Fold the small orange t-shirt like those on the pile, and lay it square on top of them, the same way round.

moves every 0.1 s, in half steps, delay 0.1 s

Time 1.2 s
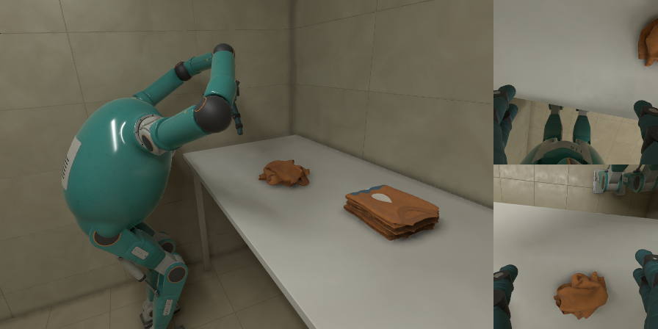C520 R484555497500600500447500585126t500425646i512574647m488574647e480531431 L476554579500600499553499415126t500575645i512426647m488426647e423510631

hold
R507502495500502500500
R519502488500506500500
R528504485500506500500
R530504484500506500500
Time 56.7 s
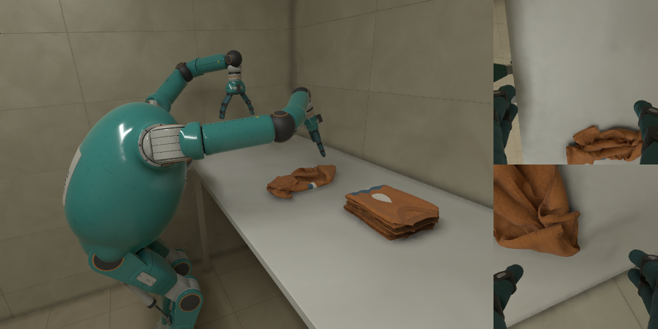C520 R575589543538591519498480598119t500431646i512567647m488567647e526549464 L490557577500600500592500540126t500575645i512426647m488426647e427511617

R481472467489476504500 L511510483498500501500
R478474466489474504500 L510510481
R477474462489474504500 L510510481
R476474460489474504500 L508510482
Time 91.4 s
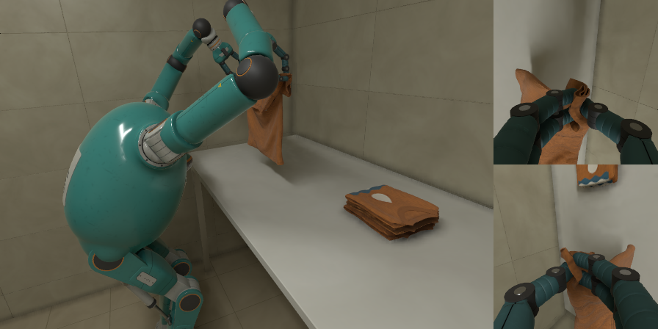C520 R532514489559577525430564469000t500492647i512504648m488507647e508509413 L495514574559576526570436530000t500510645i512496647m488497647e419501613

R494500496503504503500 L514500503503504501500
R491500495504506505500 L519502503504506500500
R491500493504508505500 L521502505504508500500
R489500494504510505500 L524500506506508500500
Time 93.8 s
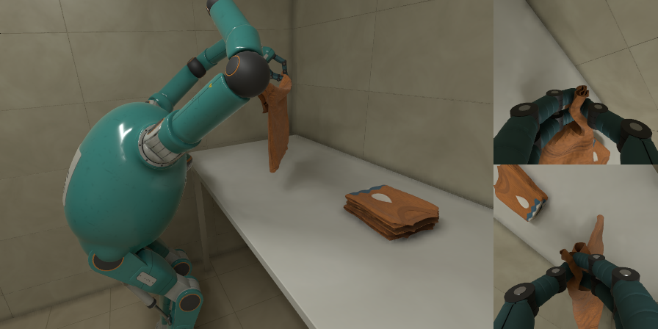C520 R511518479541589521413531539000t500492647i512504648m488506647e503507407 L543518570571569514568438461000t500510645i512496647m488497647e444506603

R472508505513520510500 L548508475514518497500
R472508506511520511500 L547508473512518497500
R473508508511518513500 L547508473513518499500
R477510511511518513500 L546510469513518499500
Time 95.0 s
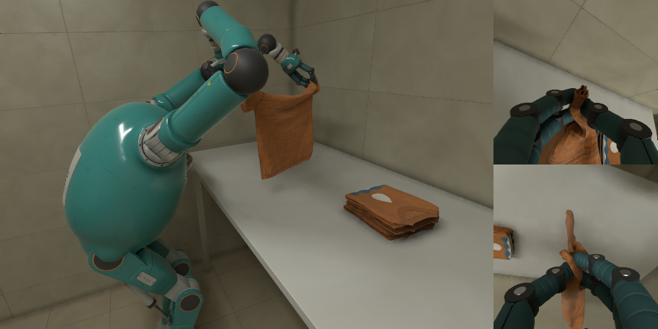C520 R496525487528591529434496575000t500492647i512504648m488506646e502506407 L568525550576565505544453423000t500510645i512496647m488497647e462511585

R488514518505514513500 L517514472512512504500
R488514518505514513500 L518514474512510504500
R488516518504514511500 L518514474511510502500
R488516518504512509500 L515514477511510500500
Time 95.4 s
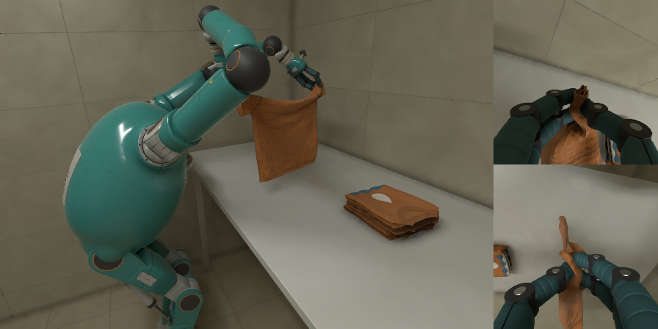C520 R493528490522593529443488582000t500492647i512504648m488506646e503505410 L572528544575566504538462416000t500510645i512496647m488497647e466512578

R488514518504510509500 L513514478511510500500
R489512515504510509500 L512514480510508503500
R491512514504510509500 L512514482510508503500
R492512512503508507500 L511512483507506502500
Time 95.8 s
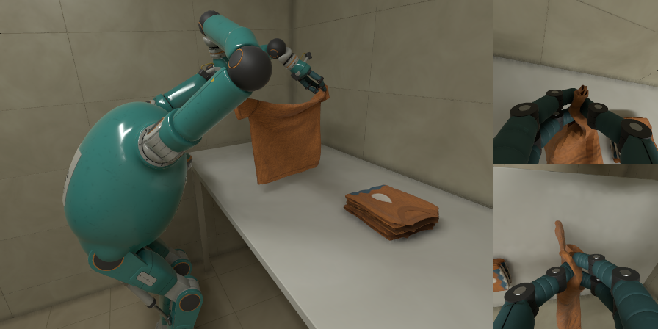C520 R490531494518594530452482586000t500492646i512504648m488506646e504504412 L575531539574567504533469411000t500510645i512496647m488497647e469513573

R494510511503508507500e509506512 L509510486506506500500
R494508511502506506500 L508508488506506500500
R495508510502504506500 L507508491504504500500
L504504494503502501500
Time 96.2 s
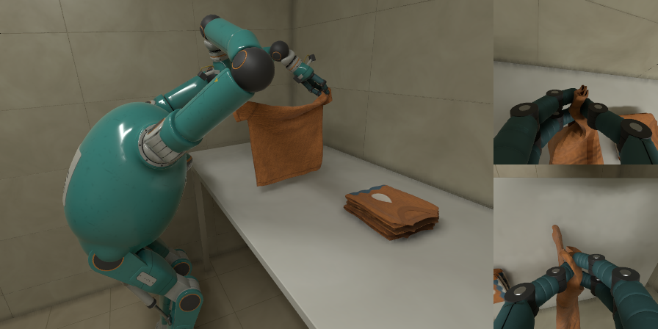C520 R488533497515594531457478588000t500492646i512504648m488506646e506505414 L577534536574567504529474408000t500510645i512496647m488497647e470515569

R498500501500502500500
hold
R500500500
hold
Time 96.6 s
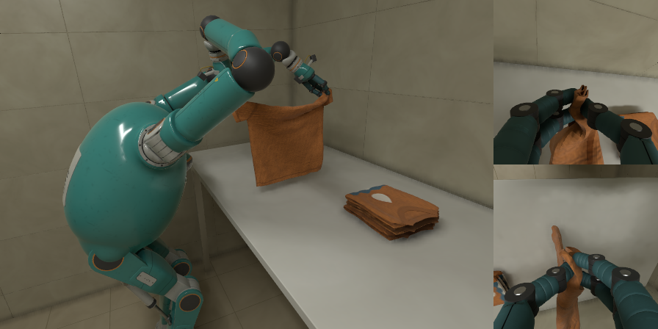C520 R488533497515594531458478588000t500492646i512504648m488506646e506505415 L577534536574567504529474408000t500510645i512496647m488497647e471515568

hold
R497504503 L497504503
R495512510501500502500 L495512510501500502500
R493518516 L494518517503498501500
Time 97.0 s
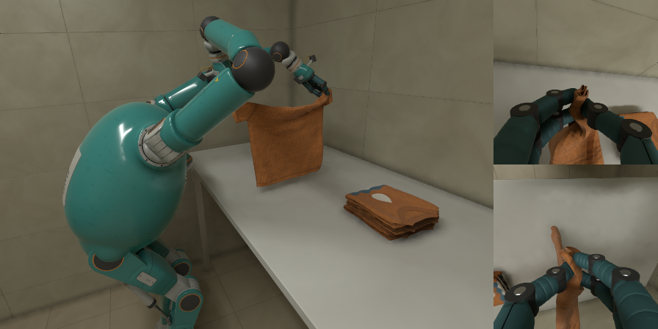C520 R488534497515594531458478588000t500492646i512504648m488506646e506505415 L577535536574567504528475408000t500510645i512496647m488497647e471515569

R492520518501500502500 L493522520503498503500
R491524521501500502500 L491524521
R490526523501498504500 L489526521501500504500
R489528526 L489528526503498503500
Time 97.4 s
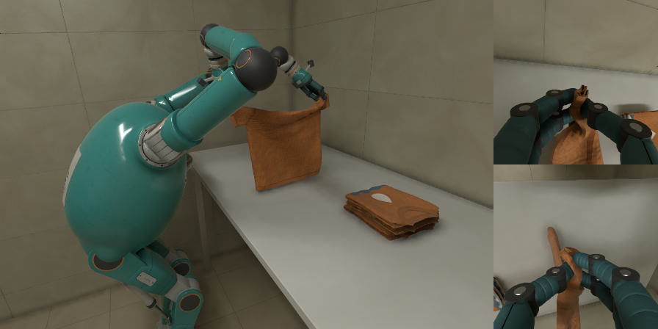C520 R486539502513594531459477588000t500492646i512504648m488506646e508505418 L575540541573568506530477407000t500510645i512496647m488497647e470516573

R488530529501500504500 L488530529503498503500
R488532530501500504500 L486532531503498503500
R487534533501500504500 L486534531504500505500
R485534534 L486536531504500505500
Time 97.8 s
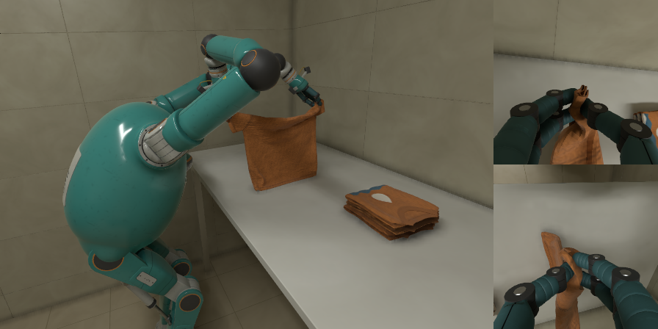C520 R483546508511594532459475587000t500492646i512504648m488506646e510506423 L572546547571570509532480407000t500510645i512496647m488497647e468518580

R486534536501498504500e509498533 L485536534502498506500
R485536538501498504500 L484536536502498506500
R483538539501500504500 L483538539504498505500
R483540539501500504500 L482540541505498507500
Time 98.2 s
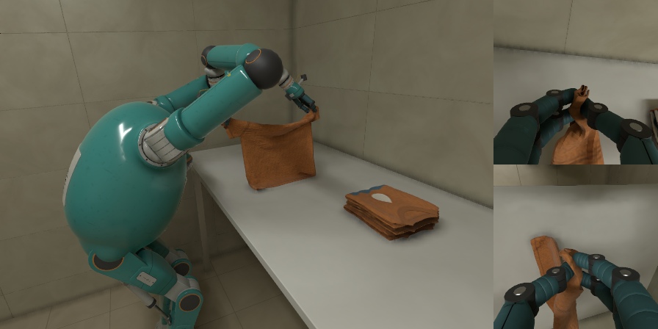C520 R480554516508594533459473587000t500492646i512504648m488506646e513506431 L569554555568572511533483407000t500510645i512496647m488497647e466520587

R482538541501500504500 L482538541503498507500
R482538541501500504500 L482540541503498507500
R483540543501500504500 L482540541502498506500
R481540544501498504500 L480540542504498505500
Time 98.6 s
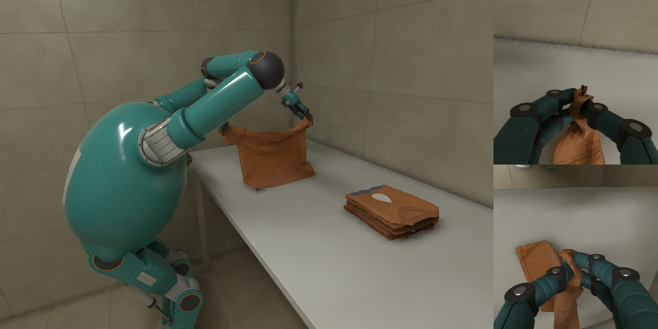C520 R476563525505594533459472587000t500492646i512504648m488506646e515507443 L565563564565575514535487407000t500510645i512496647m488497647e464523593

R481540544501498504500e501508553 L481540544505498507500
R481540546501500504500 L481540544503498507500
R481538546501500504500 L481540544503498507500
R481538546501500504500 L479540545505498507500
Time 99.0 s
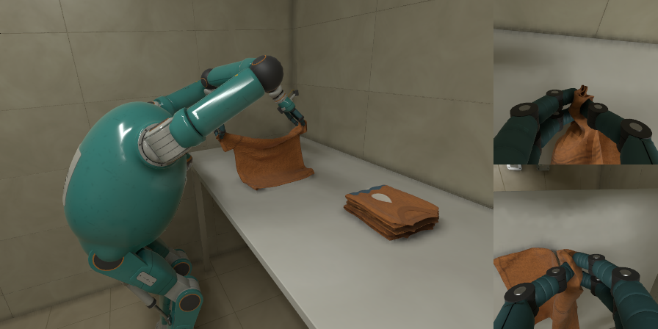C520 R472572535503594534460470586000t500492646i512504648m488506646e516509455 L561572574561578517537491408000t500510645i512496647m488497647e460526600

R481538544501500504500 L481538544503498507500
R481536544 L481536544502500506500
R481536544503500503500 L481534544502500506500
R481536544e492516546 L480536542501498508500e484506519
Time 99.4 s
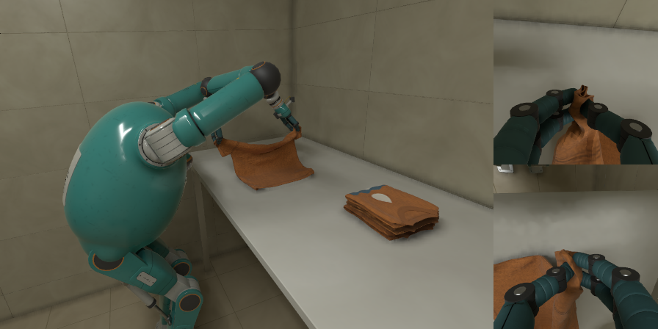C520 R468580545501594534460469586000t500492646i512504648m488506646e515514467 L556580583557580520538495408000t500510645i512496647m488497647e457529605

R483534543501500504500e490516545 L482534541501498508500
R482532541501498504500e489518543 L482532541502500506500
R482532541 L480534542502500506500
R483530539503500501500 L483530539500498506500
